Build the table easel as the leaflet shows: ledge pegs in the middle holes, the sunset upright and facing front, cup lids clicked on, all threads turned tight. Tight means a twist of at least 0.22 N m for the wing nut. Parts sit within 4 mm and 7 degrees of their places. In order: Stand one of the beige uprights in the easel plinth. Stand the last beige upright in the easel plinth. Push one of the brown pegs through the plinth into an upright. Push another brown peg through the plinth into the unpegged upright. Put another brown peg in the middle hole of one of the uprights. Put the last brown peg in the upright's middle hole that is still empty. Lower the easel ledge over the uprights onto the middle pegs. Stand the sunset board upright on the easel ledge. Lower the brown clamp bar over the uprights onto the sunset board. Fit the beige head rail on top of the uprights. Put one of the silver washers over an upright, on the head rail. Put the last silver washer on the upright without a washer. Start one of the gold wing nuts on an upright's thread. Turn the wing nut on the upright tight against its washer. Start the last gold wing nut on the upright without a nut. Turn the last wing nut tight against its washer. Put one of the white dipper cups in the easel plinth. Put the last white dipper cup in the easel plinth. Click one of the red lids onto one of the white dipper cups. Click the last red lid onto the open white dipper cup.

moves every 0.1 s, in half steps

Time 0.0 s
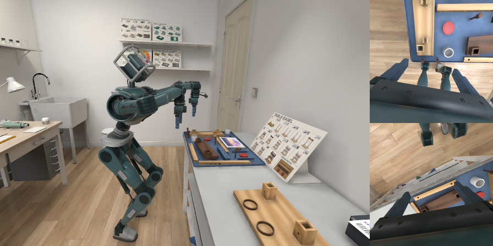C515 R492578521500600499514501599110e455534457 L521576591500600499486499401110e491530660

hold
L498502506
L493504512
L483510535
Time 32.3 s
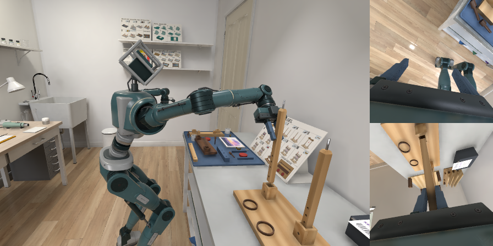C515 R585554405506570428600500508019e514522413 L463592616500600500542500409110e392547639

R502522494
R502528497
R501532498
R500534500e506526492
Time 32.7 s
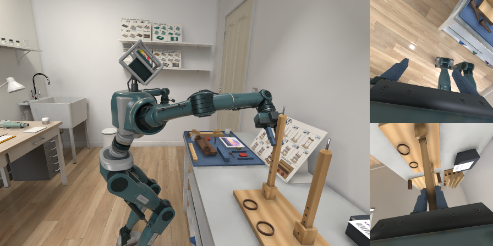C515 R586560405506569428600500508019e514524413 L463592616500600500542500409110e392547639

R500540500
R501542498
R500538500
R500532500
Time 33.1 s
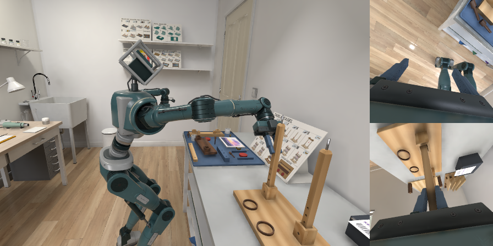C515 R586568405506570428600500509019e515529411 L463592616500600500542500409110e392546639

R500524500
R500514500
R500508500
R501510498
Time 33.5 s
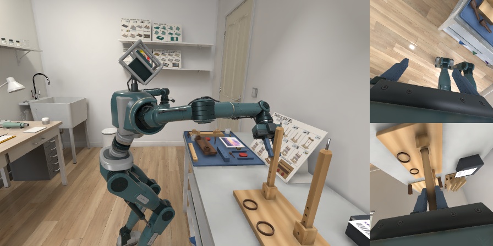C515 R585571405506569428600500508019e515529411 L463592616500600500542499409110e392546639

R501510498502500501500
hold
hold
R500506497500500500521
R500500500
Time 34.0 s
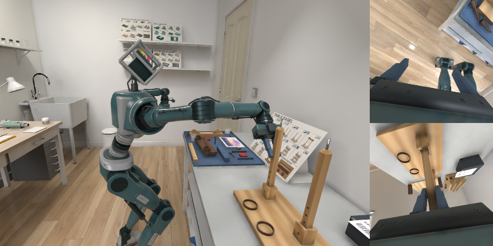C515 R585572405506569428600500508026e515530411 L463592616500600500542500409110e392547639

R499492504
R498488509
R499484517
R497476526
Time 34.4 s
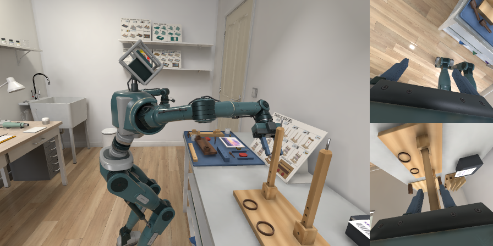C515 R585570406506569428600500508040e515529412 L463592616500600500542500409110e392547639

R496470530
R498472529
R500480520
R500488510
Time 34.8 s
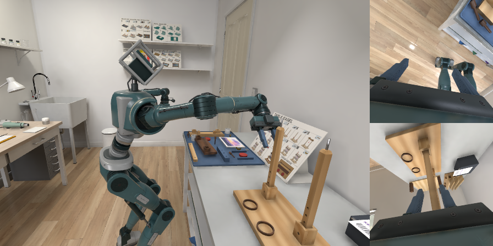C515 R585564412506569428600500508040e516526414 L463592616500600500542500409110e392546639

R499496504
hold
hold
R500500500
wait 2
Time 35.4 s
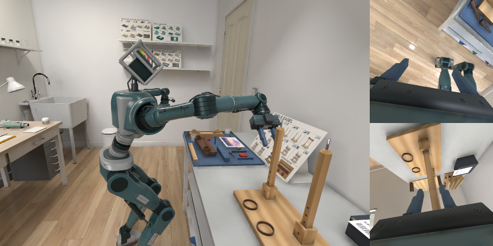C515 R585563413506569428600500508040e517526415 L463592616500600500542500409110e392546639

B501502505
B503505518
B506510536
B508515551
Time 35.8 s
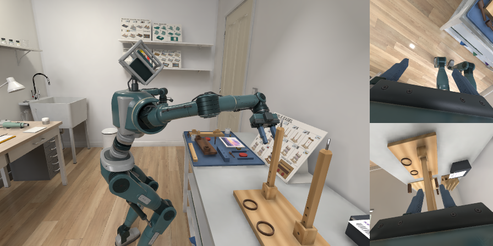C515 R590563424510569429599500514040e522526422 L458592620500600500547500411110e385546640

B509518559
B509517558
B507515550
B505510536
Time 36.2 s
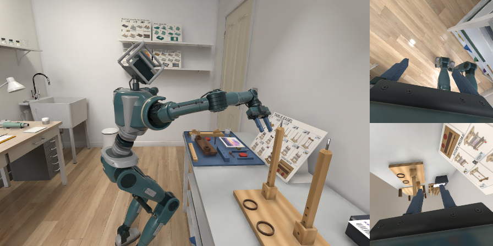C515 R601563462522569431595500530040e534526449 L438592633500600500561499421110e363547640

B502505517
hold
hold
hold
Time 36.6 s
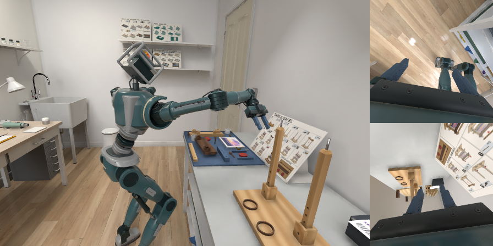C515 R602563468524569432594500533040e536526453 L434592634500600500563500422110e359547639

hold
R497502508500500500495
R494508518502502501500
R485516542504506501500
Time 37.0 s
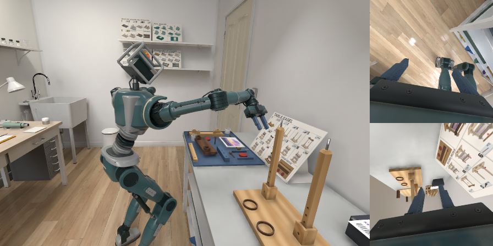C515 R602564470523569432595500533035e536526454 L434592635500600500563500422110e359546639

R475524564506510502500
R466530582506512502500
R459534590509516502500
R455536592509522502500
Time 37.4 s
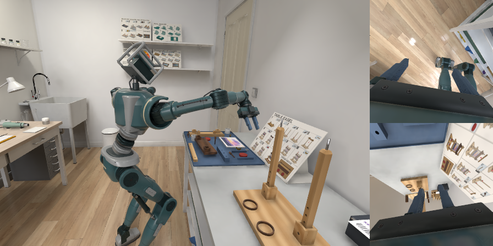C515 R595570487517573434597499524035e540526464 L434592635500600500563500422110e359546639

R452536592509526502500
R454536594509526502500e510502571
R452536592510528503500e505500571
R452536592510528500500e504506569
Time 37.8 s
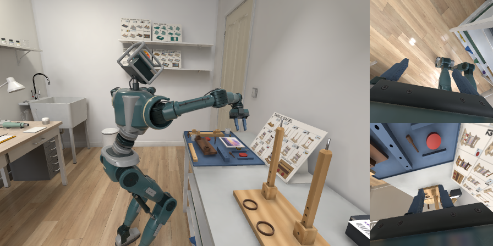C515 R585578507503577437600500504035e542527479 L434592635500600500563500422110e359546639

R452536592510528500500e501508570
R452536592510526500500e497506572
R452534592508526499500
R454534591508528499500
